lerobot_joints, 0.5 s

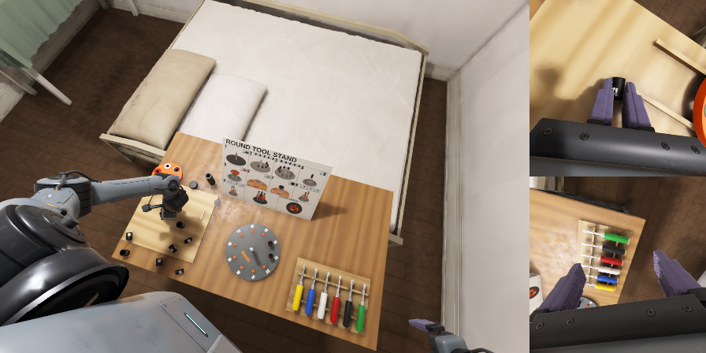R joints 79 83 -108 123 -66 -17 -7, 300 -400 318, 0 0 -100, -71 -71 0, 94. L joints -6 48 -43 70 -53 -54 39, 104 508 30, -37 40 -84, 73 69 0, 17. Torso joints 742. Base. Camera 204 34 1010, 29 22 -93, 61 -79 0
{"right_j1.pos": 78.6, "right_j2.pos": 82.6, "right_j3.pos": -107.8, "right_j4.pos": 123.4, "right_j5.pos": -65.8, "right_j6.pos": -16.7, "right_j7.pos": -7.5, "right_grip.pos": 100, "left_j1.pos": -6.4, "left_j2.pos": 48.4, "left_j3.pos": -42.7, "left_j4.pos": 70.3, "left_j5.pos": -53.3, "left_j6.pos": -53.8, "left_j7.pos": 38.8, "left_grip.pos": 18, "t1.pos": 742.4, "forward.pos": 0.0, "left.pos": 0.0, "turn_left.pos": 0.0}

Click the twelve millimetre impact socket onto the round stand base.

{"right_j1.pos": 78.7, "right_j2.pos": 82.6, "right_j3.pos": -107.7, "right_j4.pos": 123.4, "right_j5.pos": -65.8, "right_j6.pos": -16.7, "right_j7.pos": -7.5, "right_grip.pos": 100, "left_j1.pos": -17.1, "left_j2.pos": 55.3, "left_j3.pos": -36.7, "left_j4.pos": 90.1, "left_j5.pos": -54.4, "left_j6.pos": -50.1, "left_j7.pos": 50.6, "left_grip.pos": 0, "t1.pos": 742.5, "forward.pos": 0.0, "left.pos": 0.0, "turn_left.pos": 0.0}
